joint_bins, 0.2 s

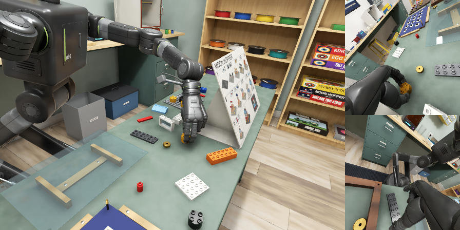R joints 66 115 -84 97 123 -95 -146, 148 -554 813, 0 0 -100, -54 84 0, 69, tips 15 -12 123, 16 101 125, 6 44 75, -10 40 66, -22 39 60. L joints 92 -8 -96 51 103 -48 -26, 554 -192 782, 0 0 -100, -20 98 0, 25, tips 15 -28 124, 23 -68 125, 6 -66 125, -10 -40 59, -21 -40 54. Torso joints 189. Base. Camera 492 -760 1173, 1 87 -49, 100 3 8

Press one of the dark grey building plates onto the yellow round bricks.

128 128 128 128 128 128 128 185 128 128 128 128 128 128 128 128 128 128 128 128 128 128 128 128 128 128 128 128 128 128 26 128 128 128 128 128 128 128 128 128 128 127 127 128 127 127 128 128 128 128
